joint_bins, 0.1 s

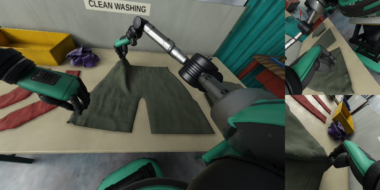R joints 84 30 -55 56 82 -66 -46, 720 -187 902, 19 -6 -98, 52 85 5, 0, tips 14 36 125, 21 50 126, 2 50 126, -12 47 122, -28 49 110. L joints 66 40 -42 118 105 -93 -41, 370 56 954, -2 -5 -100, 39 92 -5, 0, tips 13 -44 122, 23 -50 125, 3 -51 125, -12 -51 122, -28 -53 110. Torso joints 184. Base. Head -26 40. Camera 161 -37 1224, 55 -33 -77, -43 -90 9

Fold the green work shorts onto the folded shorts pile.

128 128 128 128 128 128 128 0 128 128 128 128 128 128 128 128 128 128 128 128 128 128 128 128 128 128 127 128 128 127 0 128 128 128 128 128 128 128 128 128 128 128 128 128 128 128 128 128 128 128 128 128
